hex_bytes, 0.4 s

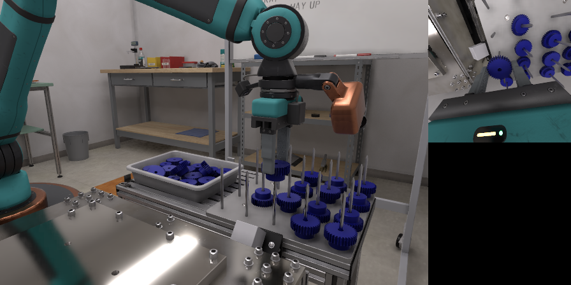R 112 171 511, 0 100 0, 58 0 81, 50. Camera 300, 0 25 97, 100 1 0

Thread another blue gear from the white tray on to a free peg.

7FA800AAA8008008009DE
